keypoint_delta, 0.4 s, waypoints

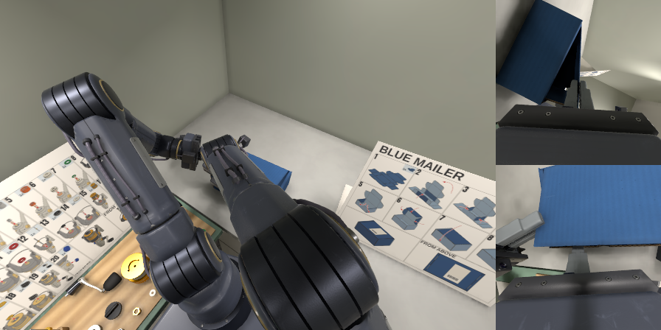R -66 558 372, -4 95 32, 86 20 -48, 0. L -88 541 449, 97 20 -11, 22 -93 30, 4. Base. Head 33 52. Camera 667, 0 79 61, 100 0 0

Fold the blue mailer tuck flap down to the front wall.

R512449492501499502501499502 L498506498501492500499501499 B500500500
